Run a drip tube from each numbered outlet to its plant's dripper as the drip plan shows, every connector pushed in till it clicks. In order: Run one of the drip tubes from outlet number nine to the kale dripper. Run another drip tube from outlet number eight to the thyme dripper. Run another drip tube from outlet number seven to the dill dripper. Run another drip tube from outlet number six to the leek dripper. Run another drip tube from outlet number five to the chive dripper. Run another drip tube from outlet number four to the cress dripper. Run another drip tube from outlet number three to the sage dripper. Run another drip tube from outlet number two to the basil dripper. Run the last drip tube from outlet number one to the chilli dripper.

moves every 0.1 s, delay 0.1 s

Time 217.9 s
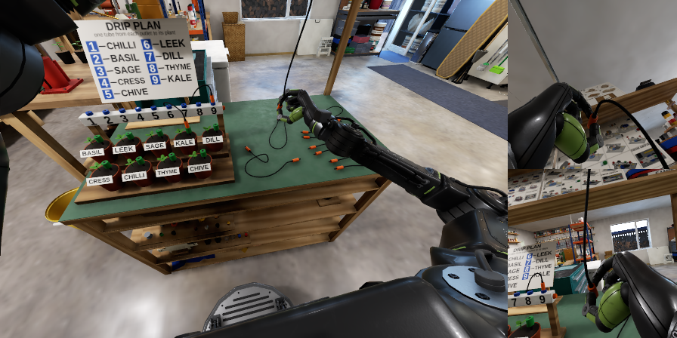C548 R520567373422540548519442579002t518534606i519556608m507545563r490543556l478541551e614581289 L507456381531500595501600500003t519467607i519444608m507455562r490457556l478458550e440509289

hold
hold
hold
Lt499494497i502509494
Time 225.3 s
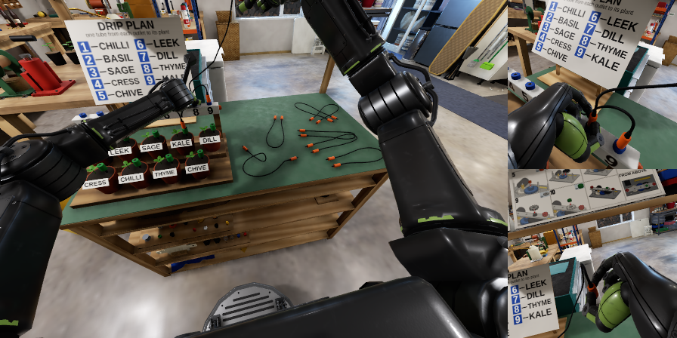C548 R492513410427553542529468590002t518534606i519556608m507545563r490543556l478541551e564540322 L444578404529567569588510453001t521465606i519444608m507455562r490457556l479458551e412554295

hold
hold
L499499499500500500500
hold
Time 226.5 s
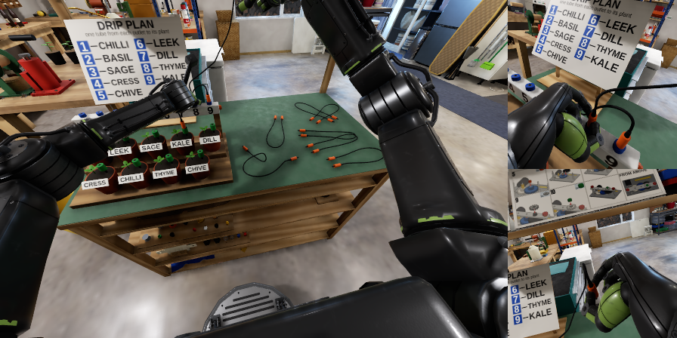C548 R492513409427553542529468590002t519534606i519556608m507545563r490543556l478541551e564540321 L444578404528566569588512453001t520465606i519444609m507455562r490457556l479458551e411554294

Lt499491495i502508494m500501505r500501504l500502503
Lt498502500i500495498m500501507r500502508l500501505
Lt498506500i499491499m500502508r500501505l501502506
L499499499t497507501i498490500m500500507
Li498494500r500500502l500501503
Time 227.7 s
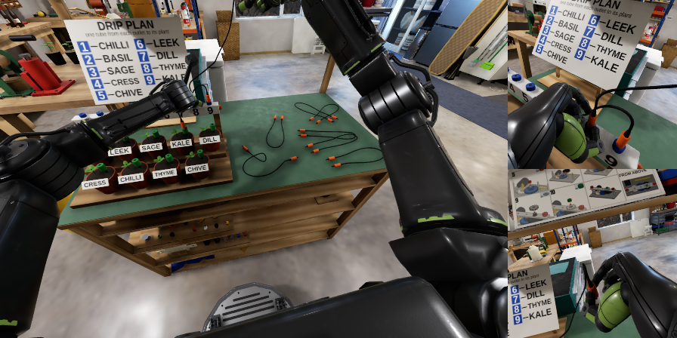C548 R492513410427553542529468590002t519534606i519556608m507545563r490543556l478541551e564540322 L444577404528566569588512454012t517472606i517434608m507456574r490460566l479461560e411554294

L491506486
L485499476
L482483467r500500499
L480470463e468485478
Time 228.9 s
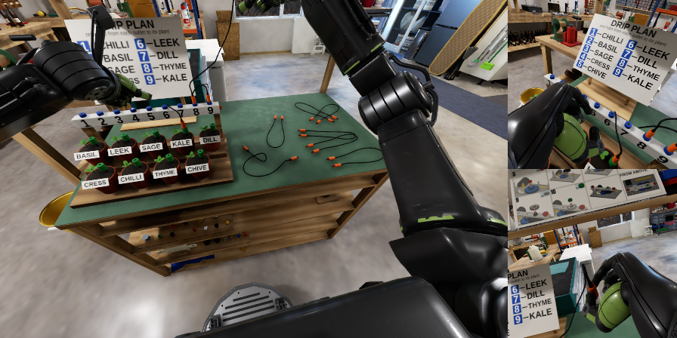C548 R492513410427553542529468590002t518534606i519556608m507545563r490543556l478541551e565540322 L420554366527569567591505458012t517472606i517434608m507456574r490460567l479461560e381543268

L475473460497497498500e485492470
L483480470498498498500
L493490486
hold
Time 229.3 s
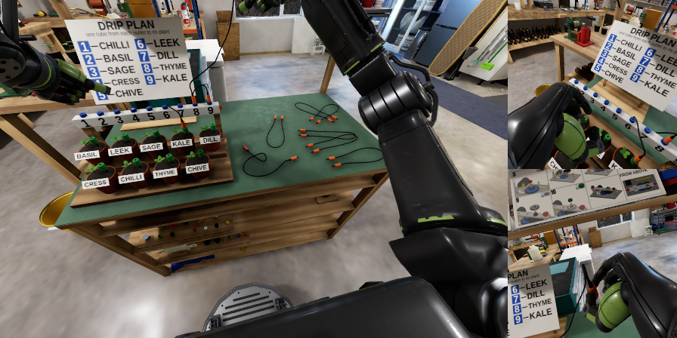C548 R492513410427553542529468590002t518534606i519556608m507545563r490543556l478541551e565540322 L410544350527571565592500462012t517472606i517434608m507456574r490460567l479461560e374540256

hold
hold
hold
hold
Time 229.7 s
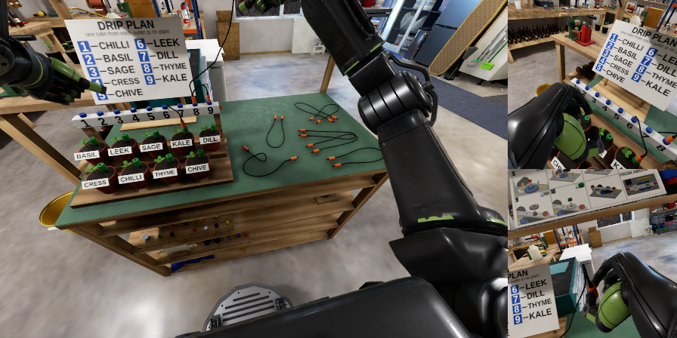C548 R492514410427554542529468590002t518534606i519556608m507545563r490543556l478541551e564540322 L410543349527571565592500462012t517472606i517434608m507456574r490460567l479461560e374540255

L502498499
hold
hold
hold
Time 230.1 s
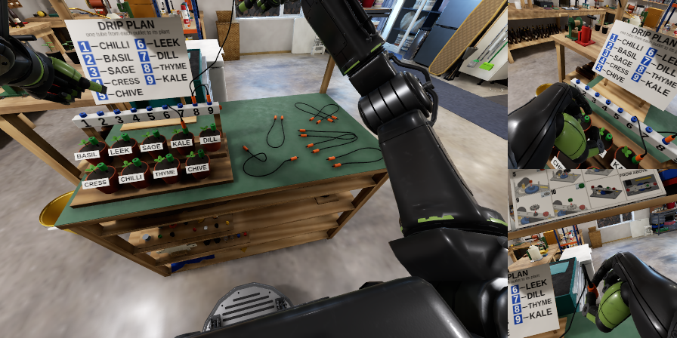C548 R492513410427554542529468590002t518534606i519556608m507545563r490543556l478541551e565540322 L410543350527571565592500462012t517472606i517434608m507456574r490460567l479461560e374539256

R499501496
R490512484499501500500
R480525472497501500500
R475531466496501500500
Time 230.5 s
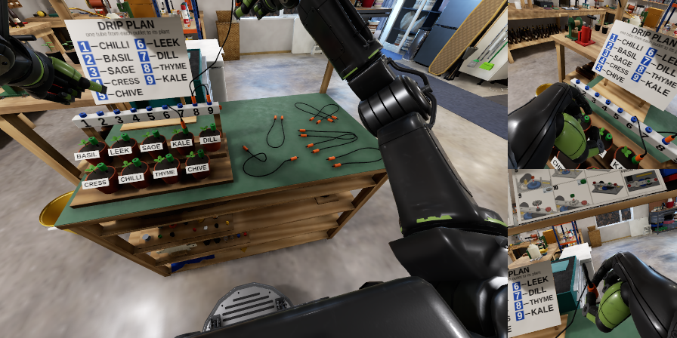C548 R489517405427554542529469591002t518534606i519556608m507545563r490543556l478541551e565541322 L410543350527571565592500462012t517472606i517434608m507456574r490460567l479461560e374539255

R474532465496501500500
R474531466496501500500
R474531466496501500500e493511502
R474531466495501500500
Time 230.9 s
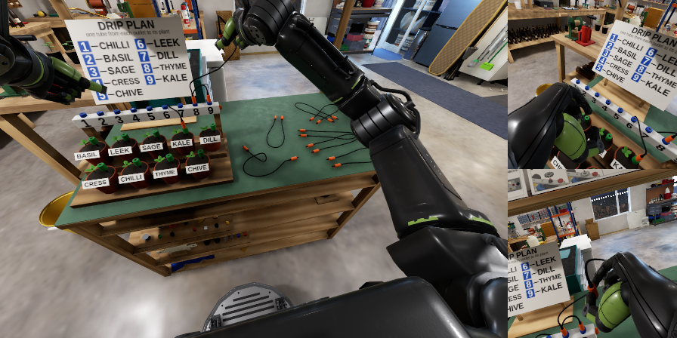C548 R477532391428556540531475592002t518534606i519556608m507545563r490543556l478541551e565550323 L410543350527571565592500462012t517472606i517434608m507456574r490460567l479461560e374539256

R475530466495501500500
R474532465496501500500
R474531465496501500500t500506497i502491495
R475531466496501500500
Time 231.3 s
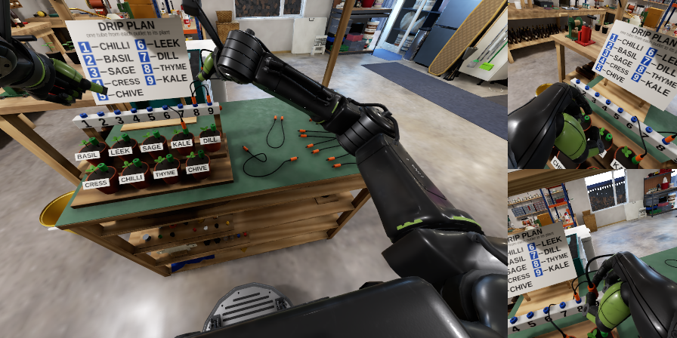C548 R465547376428558538533481592002t518534606i519556608m507545563r490543556l478541551e560556324 L410544350527571565592500462012t517472606i517434608m507456574r490460567l479461560e374540256

R475530467496501500500e479511500 L502498499
R475531466496501500500
R475530466496501500500
R475531466495501500500
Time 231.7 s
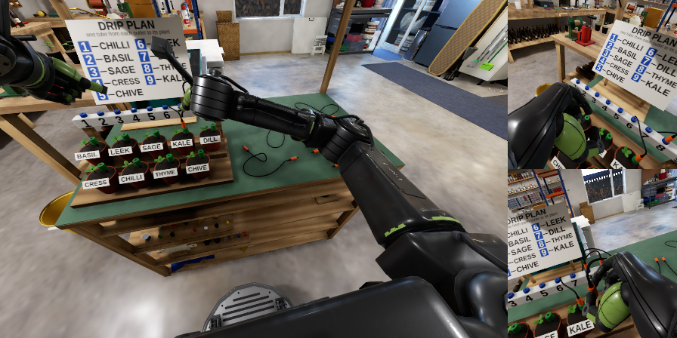C548 R453560361429560536535486593002t518534606i519556608m507545563r490543556l478541551e551562324 L410543350527571565592500462012t517472606i517434608m507456574r490460567l479461560e375539256

R475532467496501500500e472514495
R476536473497501500500e476515494
R478539480497501500500
R484537490
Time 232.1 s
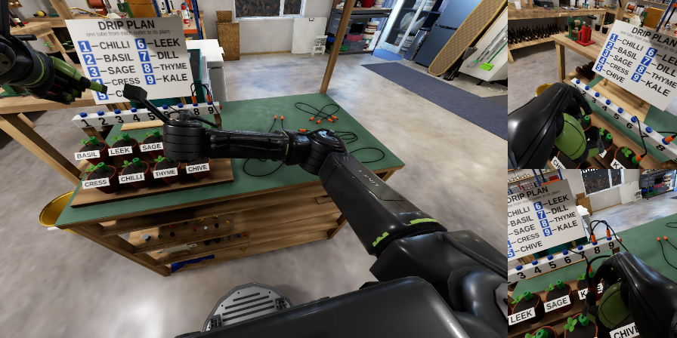C548 R442576349429562533537492593002t518534606i519556608m507545563r490543556l478541551e540568322 L410543350527571565592500462012t517472606i517434608m507456574r490460567l479461560e375539256

R490532498
R496518501
R500505500
hold
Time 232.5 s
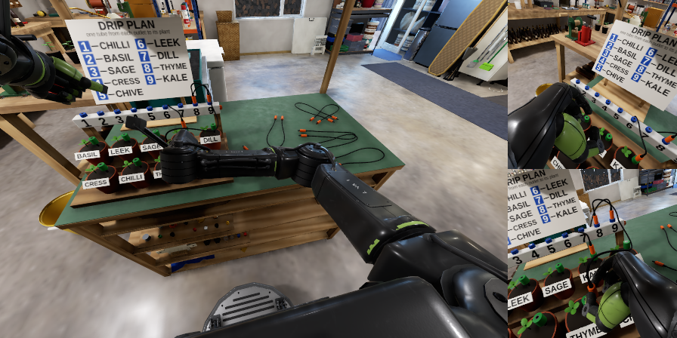C548 R438587348429563533537493593002t518534606i519556608m507545563r490543556l478541551e536576319 L410543350527571565592500462012t517472606i517434608m507456574r490460567l479461560e375539256

hold
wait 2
R503499500
R504499500
hold
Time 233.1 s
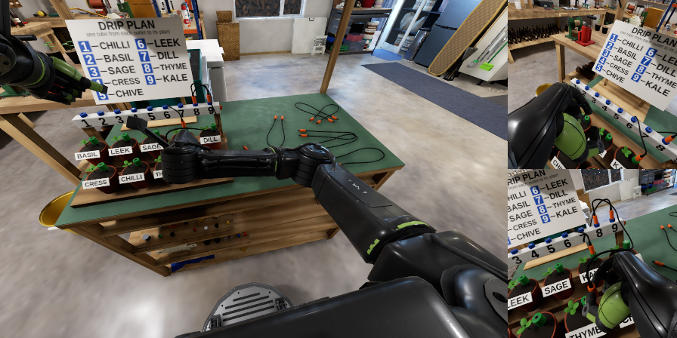C548 R438588348429563533537493593002t518534606i519556608m507545563r490543556l478541551e536576319 L410543350527571565592500462012t517472606i517434608m507456574r490460567l479461560e375539256

hold
hold
R491501505e491496499
R481505510e484496497
R483507508
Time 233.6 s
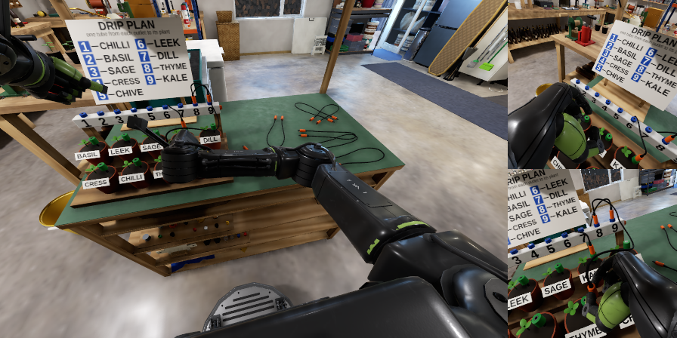C548 R436588349429563533537493593002t518534606i519556608m507545563r490543556l478541551e535576319 L410543350527571565592500462012t517472606i517434608m507456574r490460567l479461560e375539256

R492507504 L501499499
R498506501
R501504499
R501503499
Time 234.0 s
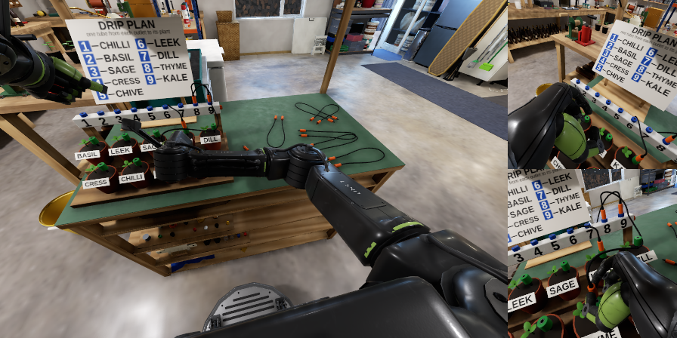C548 R432591352429563533537493593002t518534606i519556608m507545563r490543556l478541551e531576318 L410543350527571565592500462012t517472606i517434608m507456574r490460567l479461560e375539256

R501503499
R501504499
R501505500
hold
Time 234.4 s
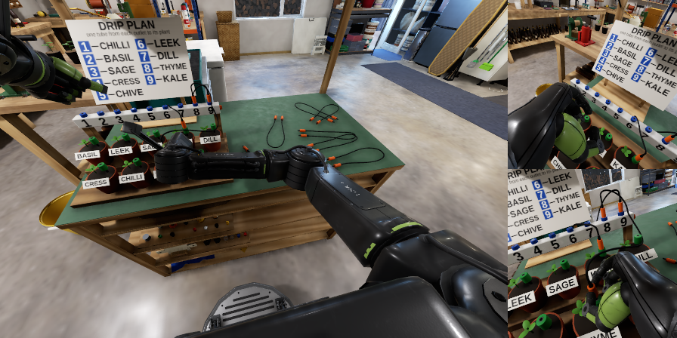C548 R431593352429562533537493593002t518534606i519556608m507545563r490543556l478541551e531577318 L410543350527571565592500462012t517472606i517434608m507456574r490460567l479461560e375539256

hold
R502502500
hold
Rt499508495i501490494
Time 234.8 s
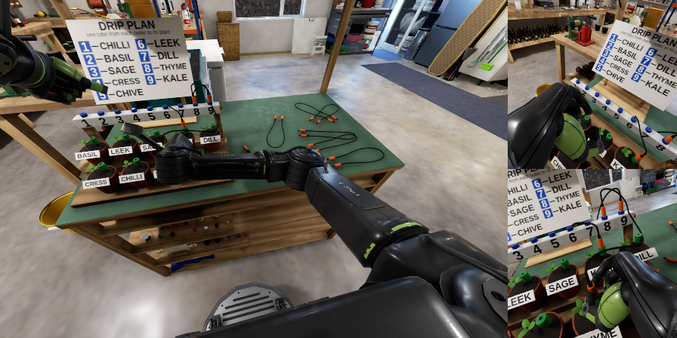C548 R431593352429562533537493593002t519534606i519556608m507545563r490543556l478541551e531577318 L410543350527571565592500462012t517472606i517434608m507456574r490460567l479461560e375539256

Rt500515492i503484490m500500501r500500501
Rt501520488i505480486
R502503500502500499500
R502505499503500498500t501521487i505479485m500500499r500500499
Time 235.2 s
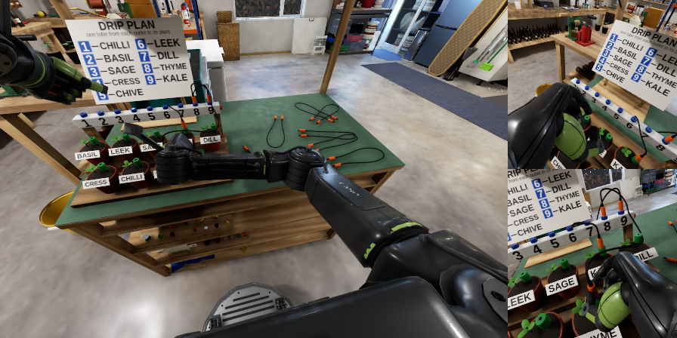C548 R431593352429562533537493593001t519534606i519556608m507545564r490543557l478541551e531577318 L410543350527571565592500462012t517472606i517434608m507456574r490460567l479461560e375539256

R502507499504500497500e498498500
R501508500504500497500e498495501
R502509500504500498500e497498500
R502510500504500498500e498501499
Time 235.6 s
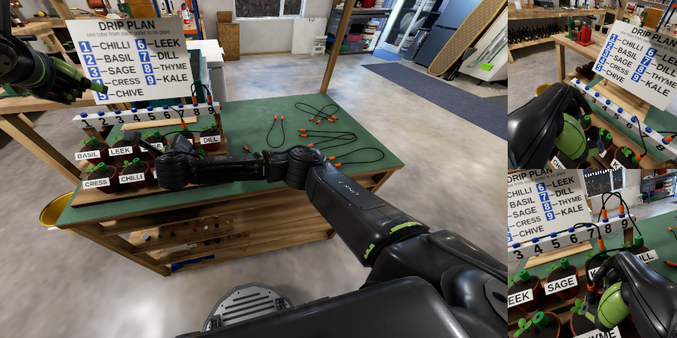C548 R431594352431562537536486592001t520534606i519556608m507545563r490543556l478541551e530576318 L410543350527571565592500462012t517472606i517434608m507456574r490460567l479461560e375539256

R502511500504501497500
R502512500503501497500
R502512500502500498500
Rt498519489
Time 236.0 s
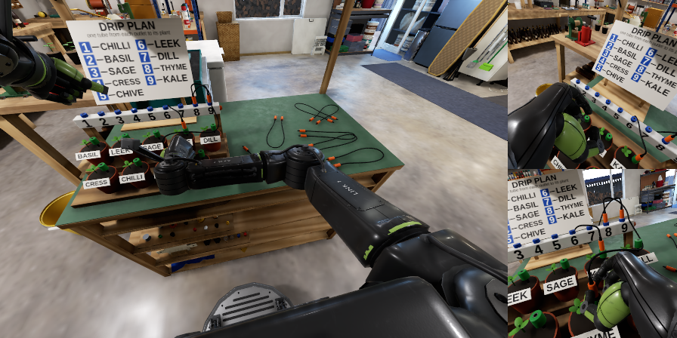C548 R431596353433562541536479591000t521535605i519556607m507545563r490543556l478541551e530576318 L410543350527571565592500462012t517472606i517434608m507456574r490460567l479461560e375540257

hold
hold
R501499500500500500500
Rt497518490
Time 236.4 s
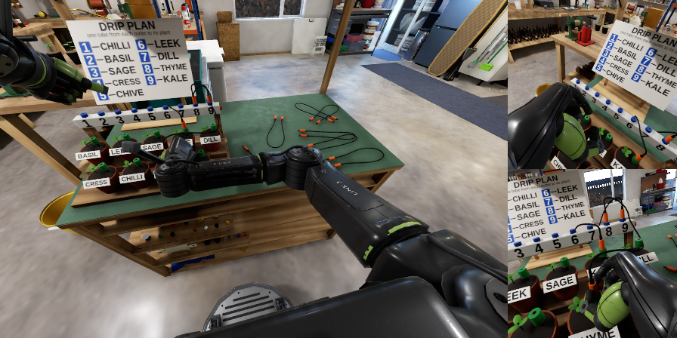C548 R431596352433562541535478591000t521536604i519556607m507545563r490543556l478541551e530576318 L410543350527571565592500462012t517472606i517434608m507456574r490460567l479461560e375540257

hold
hold
R501499499
hold
hold
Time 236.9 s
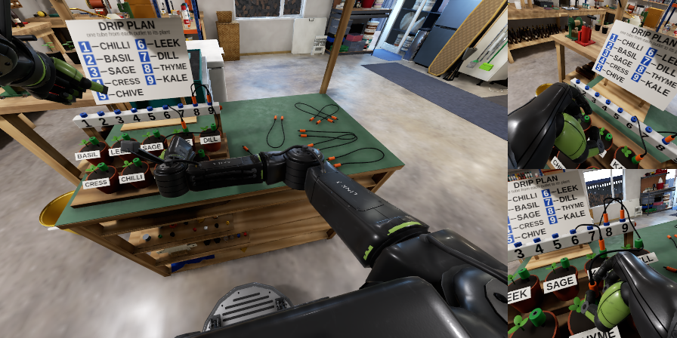C548 R431596352433562541535478591000t520536605i519556608m507545563r490543556l478541551e530576318 L410543350527571565592500462012t517472606i517434608m507456574r490460567l479461560e375539256

Ri505478484
hold
R501499499
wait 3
Rt498511494i503486491
Rt500502499i501497499
Rt500498500i500501500
Rt500496500i500503500
Rt499493501i498508499m500500502r500499501l500499501
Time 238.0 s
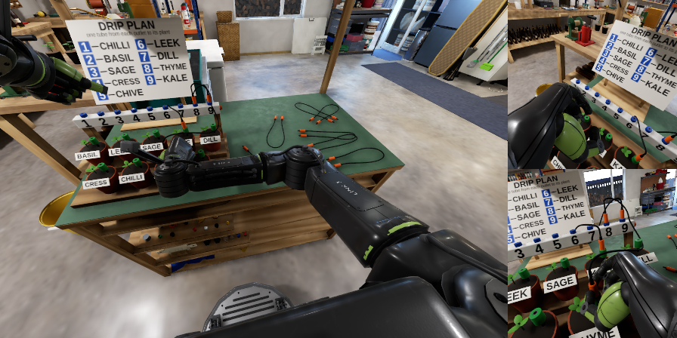C548 R431596352433562541535478591002t521534605i519558609m507545563r490543556l478541551e530576318 L410543350527571565592500462012t517472606i517434608m507456574r490460567l479461560e375539256

Rt498491502i499509499m500499506r500498504l501498503
Rt498497501i499506499l500498505
Ri500501500m500500506r500499507
Rt499502500m500500506l500500502
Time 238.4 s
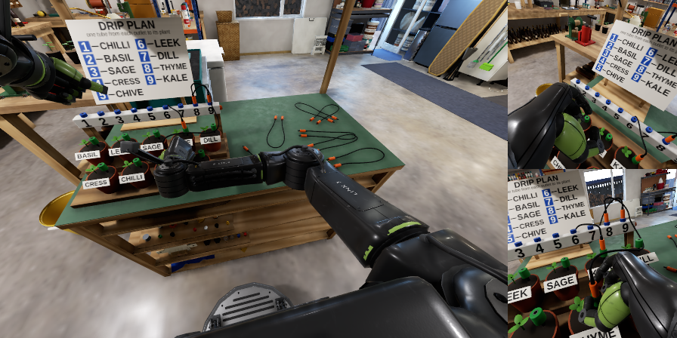C548 R431596352433562541535478591013t519527606i517567607m507544568r490541560l478539555e530576317 L410543350527571565592500462012t517472606i517434608m507456574r490460567l479461560e375539256

Rt499501500r500500504l501500502
Rr500500502
Rl500500502
R505499498l500500502
R514502495499501499500
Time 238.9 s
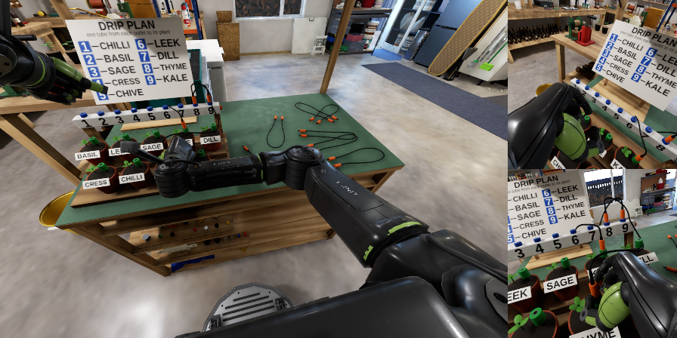C548 R431596352433562541535478591011t518528606i518566608m507544573r490540565l479539558e530576317 L410543350527571565592500462012t517472606i517434608m507456574r490460567l479461560e375539256

R524500492m500500501
R533487487500500500500e527496508
R539473485e529490509
R541466488499501500500e531487509
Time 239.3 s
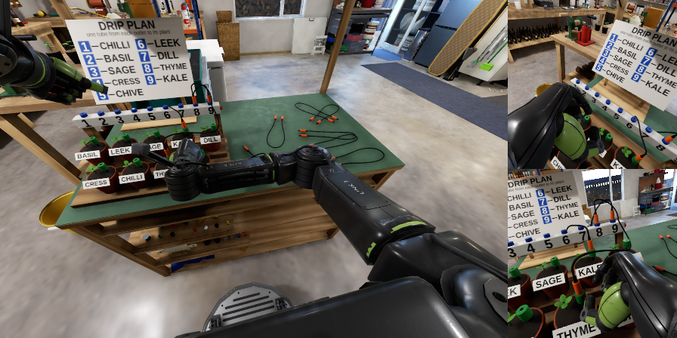C548 R440594348433562541536478591011t518528606i518566608m507544574r490540566l479539559e538576319 L410543350527571565592500462012t517472606i517434608m507456574r490460567l479461560e375539256

R542466494498502500500e530486507
R544469503498504500500e533485506
R546472511497506500500e535486504
R548474516496506500500e537488501
